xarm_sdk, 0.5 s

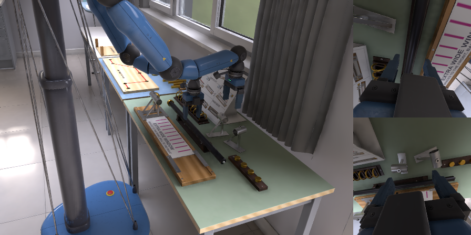R 617 -191 205, 0 0 -100, 0 -100 0, 94. L 475 -75 96, 0 0 -100, -100 0 0, 60. Base. Camera -132 -1264 781, 36 81 -46, 92 -38 4
right.set_servo_cartesian([617.3, -190.7, 205.4, 179.8, 0.0, 0.0])
right.set_gripper_position(850)
left.set_servo_cartesian([475.0, -75.3, 95.9, 179.9, -0.3, -90.0])
left.set_gripper_position(541)
base.move(0.0, 0.0, 0.0)

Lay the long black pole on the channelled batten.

right.set_servo_cartesian([618.2, -192.3, 204.4, 180.0, 0.0, 0.0])
left.set_servo_cartesian([475.6, -76.7, 95.5, 179.9, -0.1, -90.0])
base.move(0.2, -0.5, 0.0)
